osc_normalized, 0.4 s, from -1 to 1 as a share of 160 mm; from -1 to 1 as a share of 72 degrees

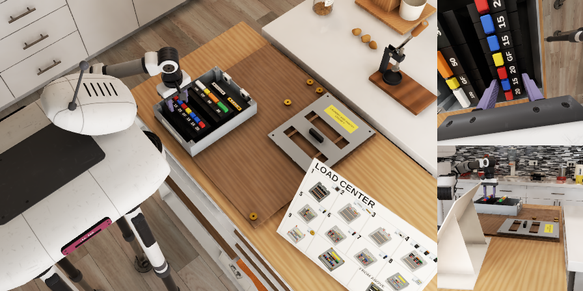R 479 170 94, 1 0 -100, -100 1 -1, 50. Base. Camera -8 -806 1476, 30 45 -84, 78 -62 -6

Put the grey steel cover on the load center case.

[0.224, -0.291, 0.184, 0.001, -0.001, 0.001, 0.31, 0.000, 0.000, 0.000]
